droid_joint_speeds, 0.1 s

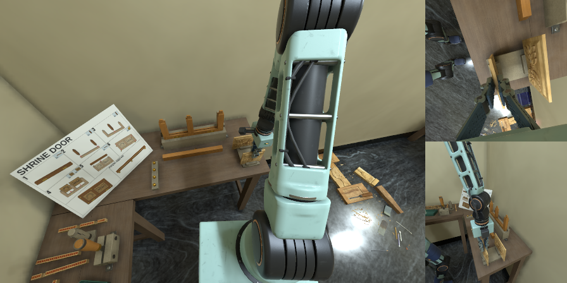R joints 3 38 -10 122 23 18 48, 434 -78 107, 5 1 -100, 98 17 5, 10. Torso joints 426. Base. Camera -6 133 793, 60 -2 -80, -3 -100 0

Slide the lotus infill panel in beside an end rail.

[-0.07, -0.14, -0.08, 0.03, -0.04, 0.12, 0.04, 1.00, 0.001, 0.000, 0.000, 0.00]
